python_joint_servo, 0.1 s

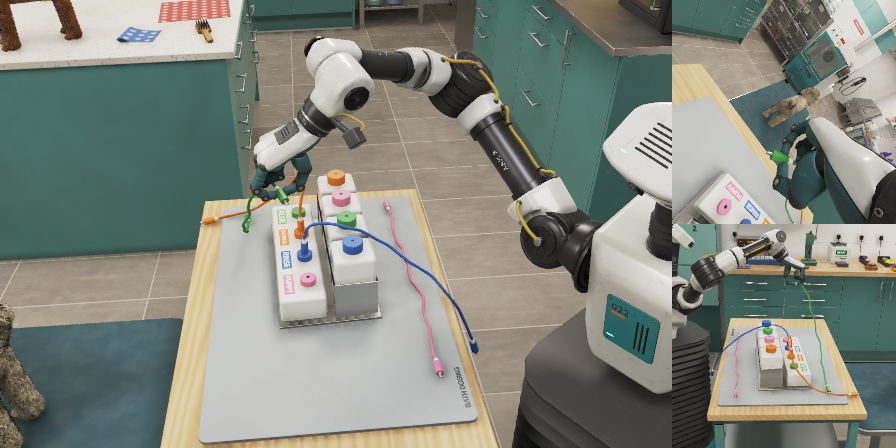R joints 28 125 88 -76 71 -166, 432 -490 1154, 0 -19 -98, 95 -32 6, 2, tips 18 34 106, 21 57 108, 7 45 62, -10 43 55, -22 42 50. Torso joints 186. Base. Camera 928 319 1741, -50 -66 -57, -78 62 -3
arm.servo_j([0.495, 2.178, 1.538, -1.330, 1.243, -2.898])
arm.gripper.move(0.002)
arm.move_thumb(0.018, 0.034, 0.106)
arm.move_index(0.021, 0.057, 0.108)
arm.move_middle(0.007, 0.045, 0.062)
arm.move_ring(-0.010, 0.043, 0.055)
arm.move_little(-0.022, 0.042, 0.050)
torso.move(0.186)
base.move(0.000, 0.000, 0.000)

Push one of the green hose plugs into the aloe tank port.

arm.servo_j([0.494, 2.179, 1.538, -1.330, 1.242, -2.897])
arm.gripper.move(0.000)
arm.move_thumb(0.020, 0.045, 0.101)
arm.move_index(0.021, 0.046, 0.101)
arm.move_little(-0.022, 0.043, 0.050)
